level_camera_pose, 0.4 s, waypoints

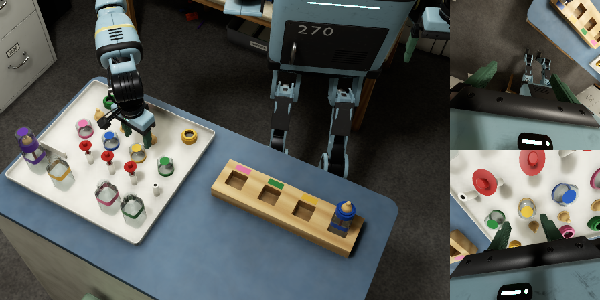R -237 1144 880, -1 100 1, -81 -1 59, 62. L 478 822 862, 0 100 0, -99 0 12, 110. Base. Camera 2019, 0 81 59, 100 0 0
R441786470499600501419499559062 L620706466500600500401500512110 B500500500

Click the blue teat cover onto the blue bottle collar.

R418792481499600501412499548062 L619706466
